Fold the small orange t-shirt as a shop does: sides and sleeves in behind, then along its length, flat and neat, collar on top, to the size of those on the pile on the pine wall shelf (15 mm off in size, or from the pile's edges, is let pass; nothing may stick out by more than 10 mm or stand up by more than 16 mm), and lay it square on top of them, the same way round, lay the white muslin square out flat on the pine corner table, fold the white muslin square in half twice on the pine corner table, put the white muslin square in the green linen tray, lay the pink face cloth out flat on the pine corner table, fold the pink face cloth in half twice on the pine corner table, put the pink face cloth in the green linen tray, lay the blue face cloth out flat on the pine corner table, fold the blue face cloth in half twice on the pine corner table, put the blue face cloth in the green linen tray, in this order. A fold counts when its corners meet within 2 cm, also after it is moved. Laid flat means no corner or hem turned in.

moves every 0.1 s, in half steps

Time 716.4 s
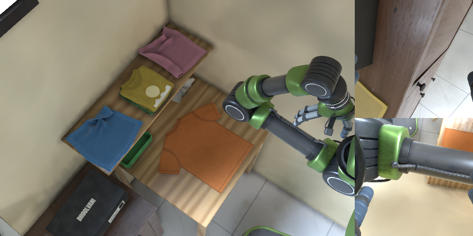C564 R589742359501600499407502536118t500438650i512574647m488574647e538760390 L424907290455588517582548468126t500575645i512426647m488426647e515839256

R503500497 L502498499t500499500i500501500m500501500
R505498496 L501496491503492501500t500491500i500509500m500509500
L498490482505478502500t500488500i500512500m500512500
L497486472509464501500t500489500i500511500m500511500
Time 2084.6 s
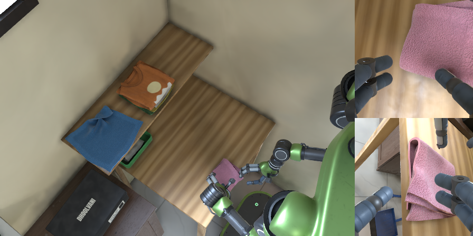C564 R559917374418554481443428540050t500466646i512533647m488533646e669838368 L524910370496574567571549450050t500534645i512467646m488467646e571850277

R489498493503498508500 L470522542498500494500
R489498491503498508500 L484528533
R489498491503498508500 L493530523
R489500491503498508500 L498530513
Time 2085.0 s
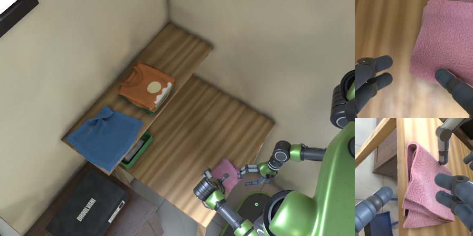C564 R557917373416551480445426539050t500466646i512533647m488533646e669838370 L521914376498575566572547449050t500534645i512467646m488467646e566851284

R489500493503498508500 L500528506
L501520502
hold
hold
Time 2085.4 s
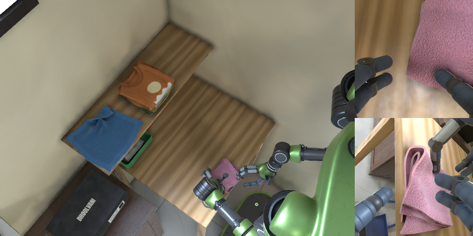C564 R555917372415549480447424538050t500466646i512533647m488533646e669839372 L521917376498575566572547449049t500533645i512467646m488467646e565852285

hold
hold
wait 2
Lt500502501
R494498502503500501500
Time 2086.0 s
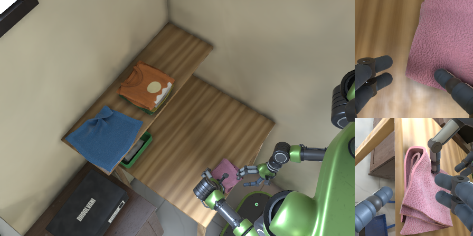C564 R555917372415549480448424537050t500466646i512533647m488533646e669839372 L521917376498575566572547449049t500533645i512467646m488467646e565852285

R489498504
R484500508503502503500
R482500508503502503500
R482500510503502503500 Lt500502500
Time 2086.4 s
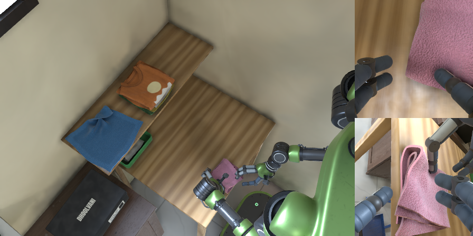C564 R553917373414548481449422537050t500466646i512533647m488533646e668839373 L521917376498575566572547449049t500533646i512467646m488467646e565852285

R484500510503502503500
R484500508 Lt500503500
R483498506
R483496506
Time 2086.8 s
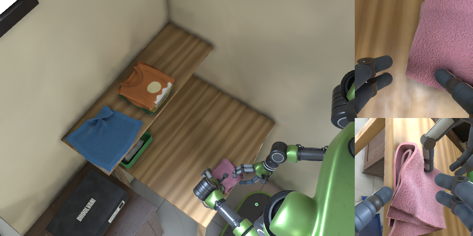C564 R551917374413547482450421536050t500466646i512533647m488533646e666840373 L521917376498575566572547449050t500534645i512467646m488467646e565852285

R483496506
R485496505
R484496503
hold
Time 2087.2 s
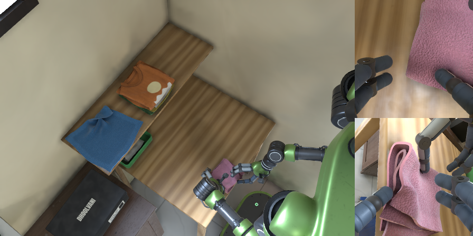C564 R548916375413547482450421536050t500466646i512533647m488533646e664841373 L521917376498575566572547449050t500534645i512467646m488467646e565852285

hold
hold
hold
R498494501
R499488503
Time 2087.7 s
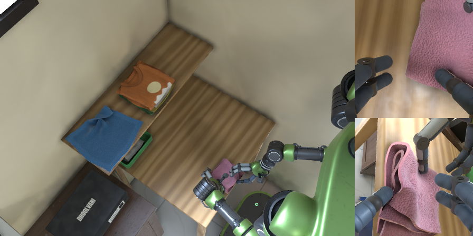C564 R547916375413547482450421536050t500466646i512533647m488533646e664842373 L521917376498575566572547449050t500534645i512467646m488467646e565852285

R499484503
R499482503
R499484503
R499484503 Lt500503501
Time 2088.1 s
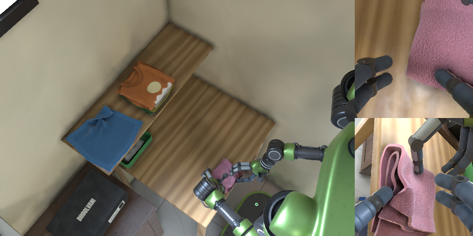C564 R547914376413547482450421536050t500466646i512533647m488533646e664841373 L521917376498575566572547449050t500534645i512467646m488467646e565852285

R501486502
R501488502
hold
R500494500
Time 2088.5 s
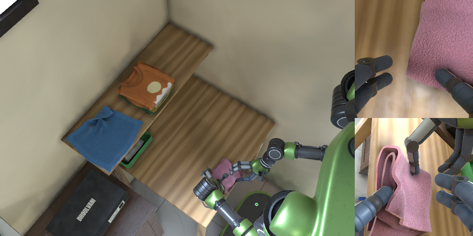C564 R547912376413547482450421536050t500466646i512533647m488533646e664841372 L521917376498575566572547449050t500534646i512467646m488467646e565852285

hold
hold
hold
R498502501
R496504501
